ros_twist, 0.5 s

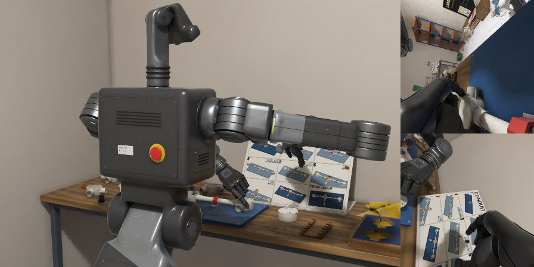R 515 -221 203, 57 1 -82, 51 78 36, 32, tips 15 15 124, 15 79 125, 6 44 74, -10 41 66, -21 39 60. L 468 -43 37, 29 -48 -83, 75 65 -11, 41, tips 14 -9 124, 15 -85 125, 6 -45 62, -10 -43 56, -22 -42 51. Base. Camera -1061 -738 540, 86 49 -15, 49 -87 -1

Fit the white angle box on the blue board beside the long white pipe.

right_twist: {linear: {x: 0.000, y: 0.000, z: 0.000}, angular: {x: 0.00, y: 0.00, z: 0.00}}
right_gripper: {position: 0.032}
right_thumb: {thumb_x: 0.000, thumb_y: 0.000, thumb_z: 0.000}
right_index: {index_x: 0.000, index_y: 0.000, index_z: 0.000}
right_middle: {middle_x: 0.000, middle_y: 0.000, middle_z: 0.000}
right_ring: {ring_x: 0.000, ring_y: 0.000, ring_z: 0.000}
right_little: {little_x: 0.000, little_y: 0.000, little_z: 0.000}
left_twist: {linear: {x: 0.000, y: -0.001, z: 0.005}, angular: {x: 0.00, y: 0.00, z: 0.00}}
left_gripper: {position: 0.048}
left_thumb: {thumb_x: -0.001, thumb_y: 0.021, thumb_z: 0.000}
left_index: {index_x: 0.000, index_y: -0.024, index_z: 0.000}
left_middle: {middle_x: 0.000, middle_y: 0.001, middle_z: 0.004}
left_ring: {ring_x: 0.001, ring_y: 0.001, ring_z: 0.004}
left_little: {little_x: 0.000, little_y: 0.000, little_z: 0.000}
cmd_vel: {linear: {x: 0.000, y: 0.000}, angular: {z: 0.000}}
